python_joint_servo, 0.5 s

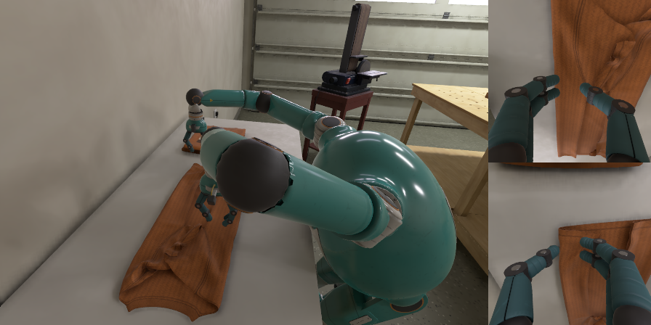R joints 111 69 -71 71 -85 94 28, 621 -328 98, 1 0 -100, -100 1 -1, 31, tips 0 -24 145, 12 23 146, -12 23 146. L joints 151 67 -110 120 -63 71 72, 422 128 128, 0 0 -100, 100 0 0, 30, tips 0 24 145, 12 -23 146, -12 -23 147. Torso joints 366. Base. Camera 291 675 622, 10 -87 -49, -99 -14 4
right.servo_j([1.933, 1.213, -1.248, 1.239, -1.478, 1.645, 0.482])
right.gripper.move(0.031)
right.move_thumb(0.000, -0.024, 0.145)
right.move_index(0.012, 0.023, 0.146)
right.move_middle(-0.012, 0.023, 0.146)
left.servo_j([2.640, 1.178, -1.920, 2.101, -1.105, 1.238, 1.261])
left.gripper.move(0.030)
left.move_thumb(0.000, 0.024, 0.145)
left.move_index(0.012, -0.023, 0.146)
left.move_middle(-0.012, -0.023, 0.147)
torso.move(0.366)
base.move(0.000, 0.000, 0.000)

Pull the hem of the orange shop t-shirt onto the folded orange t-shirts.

right.servo_j([1.938, 1.196, -1.246, 1.253, -1.479, 1.646, 0.513])
right.gripper.move(0.030)
left.servo_j([2.640, 1.176, -1.920, 2.100, -1.105, 1.238, 1.262])
left.move_thumb(0.000, 0.025, 0.146)
left.move_middle(-0.012, -0.022, 0.147)
base.move(0.000, -0.012, 0.000)
